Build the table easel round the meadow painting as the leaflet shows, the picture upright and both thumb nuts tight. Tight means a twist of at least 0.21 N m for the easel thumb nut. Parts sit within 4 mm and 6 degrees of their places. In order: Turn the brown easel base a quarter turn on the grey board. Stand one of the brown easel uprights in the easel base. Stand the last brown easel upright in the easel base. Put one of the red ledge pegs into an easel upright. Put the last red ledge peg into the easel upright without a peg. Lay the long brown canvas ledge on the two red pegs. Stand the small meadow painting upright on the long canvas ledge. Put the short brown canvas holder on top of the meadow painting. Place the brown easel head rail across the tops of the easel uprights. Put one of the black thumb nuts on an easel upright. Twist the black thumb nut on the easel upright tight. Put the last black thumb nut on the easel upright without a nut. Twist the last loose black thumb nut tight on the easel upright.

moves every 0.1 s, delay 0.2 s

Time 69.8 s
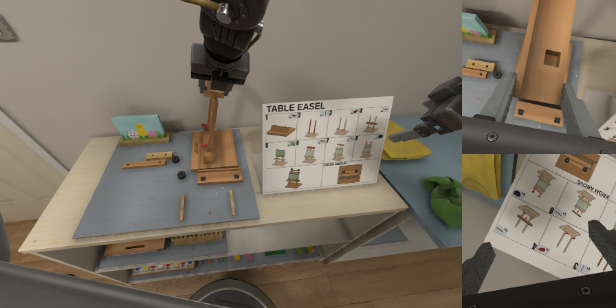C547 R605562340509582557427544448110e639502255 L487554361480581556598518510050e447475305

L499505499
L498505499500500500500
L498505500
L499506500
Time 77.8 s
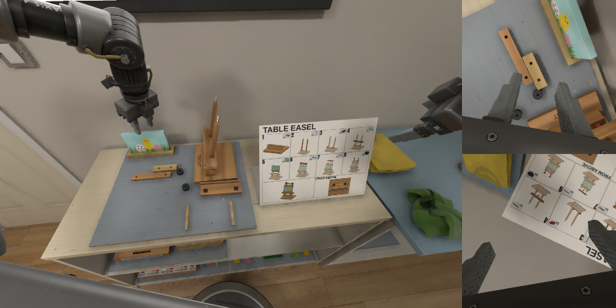C547 R605562340509582557427544448110e639502256 L416594379481598509539499592040e398504324

L469523539497472489500
L479528537499473490500
L490530531500477492500
L497527523500483494500
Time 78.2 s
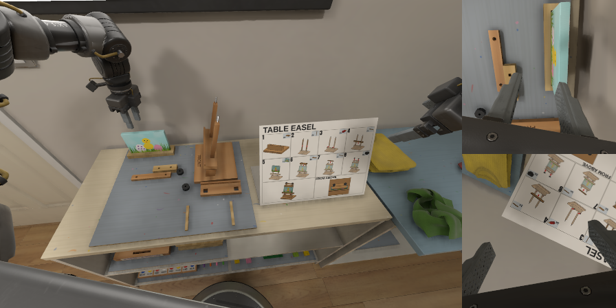C547 R605562340509582557427544448110e639502255 L404602392494600500506500600040e400519332

L501517513500490496500
hold
hold
hold
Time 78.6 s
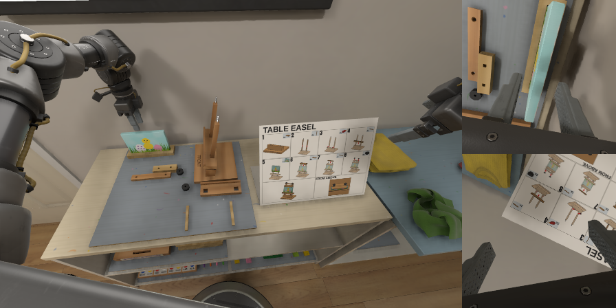C547 R605562340509582557427544448110e639502255 L403610398500600499489501599040e405528336

hold
L501510501501500501500
L501519502
L501522501
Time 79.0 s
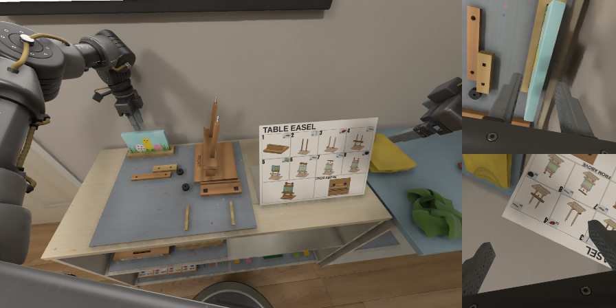C547 R605562340509582557427544448110e639502255 L403611399500600500490500599040e405529337

L500520501
L501517500
L500516500e497516502
L500515500e497517502
